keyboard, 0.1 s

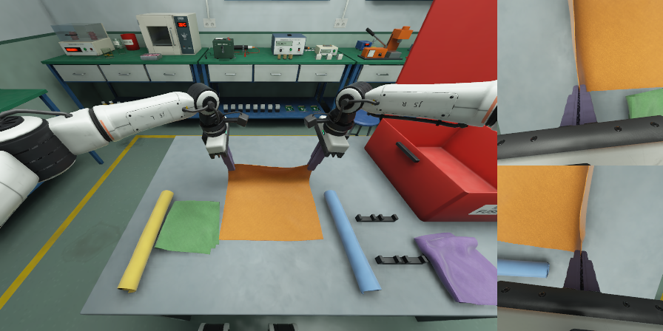R 224 418 416, -9 99 11, 1 -11 99, 2. L -62 419 416, 18 98 11, 2 11 -99, 2. Base. Head 0 45. Camera 1303, 0 71 71, 100 0 0

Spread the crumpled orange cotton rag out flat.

R> a1 r8 s9 x2 L> a1 r8 s9
